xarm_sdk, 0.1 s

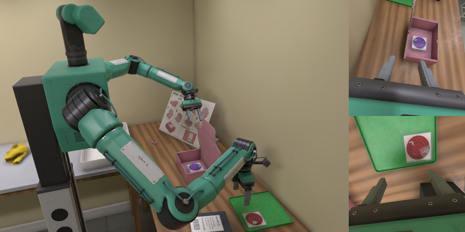R 601 -292 108, -1 -1 -100, -8 -100 1, 90. L 609 254 220, -1 -71 -70, -100 1 0, 50. Base. Camera 145 -1055 807, 23 90 -37, 96 -27 -5
right.set_servo_cartesian([601.0, -291.9, 107.7, 179.6, 0.3, -4.4])
right.set_gripper_position(699)
left.set_servo_cartesian([608.8, 254.2, 220.3, 179.6, -45.2, -90.3])
left.set_gripper_position(388)
base.move(0.0, 0.0, 0.0)

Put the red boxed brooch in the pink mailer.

right.set_servo_cartesian([629.2, -328.0, 90.5, 179.4, -0.1, -5.2])
left.set_servo_cartesian([608.8, 254.3, 220.4, 179.6, -45.3, -90.3])
